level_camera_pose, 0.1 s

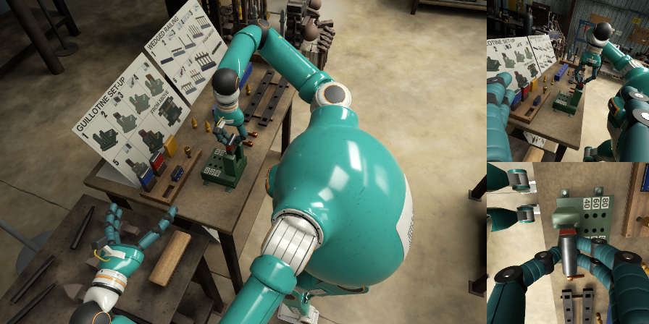R -93 796 711, -3 100 1, -93 -3 37, 12, tips 0 -14 145, 12 15 146, -12 15 146. L -269 641 371, 18 7 98, 97 -20 -17, 126, tips 0 75 145, 12 -74 147, -12 -74 147. Base. Camera 982, -5 79 62, 100 7 0
R477699428497600501407497537012t500500500i500500500m500500500 L433660343518507598597480483126t500500500i500500500m500500500 B500500500

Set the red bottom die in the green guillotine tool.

R477703428497600501407497537000t500530481i500474487m500474487
